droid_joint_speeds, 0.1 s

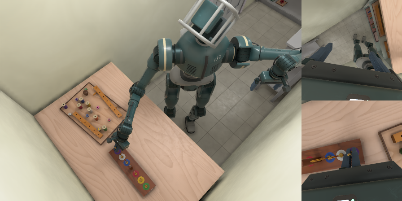R joints 13 28 11 89 7 -84 -142, 482 -522 77, 32 -38 -87, -77 -64 0, 4. L joints 127 68 -83 123 -54 115 -117, 289 279 455, 0 0 -100, 0 -100 0, 110. Torso joints 508. Base. Camera 828 -302 1421, -45 0 -89, 3 100 -1

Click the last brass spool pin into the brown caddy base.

[-0.01, -0.02, -0.02, -0.05, -0.02, 0.06, 0.01, 1.00, 0.00, 0.00, 0.00, 0.00, 0.00, 0.00, 0.00, 0.00, 0.000, 0.000, 0.000, 0.00]
